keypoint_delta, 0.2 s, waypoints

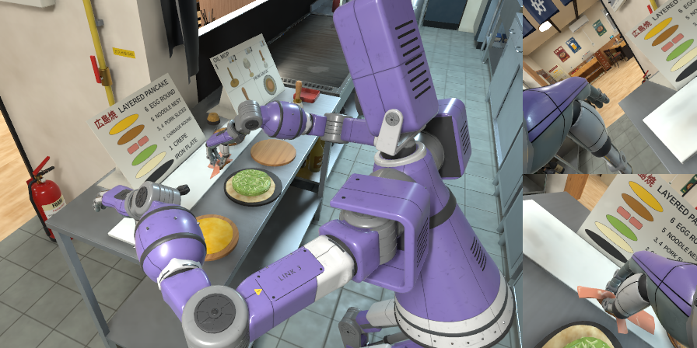R -129 720 1001, 0 100 0, -94 0 33, 0, tips 15 43 123, 21 57 125, 4 55 125, -12 52 122. L -323 634 655, -28 94 19, 78 34 -53, 96, tips 15 12 123, 21 -106 124, 4 -106 125, -13 -107 122. Base. Camera 824, 1 60 80, 100 -2 0

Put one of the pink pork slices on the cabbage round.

R553506531502500500502500496t501506498i500494498m500498499r500500500 L500501500499499499499499499 B500500500
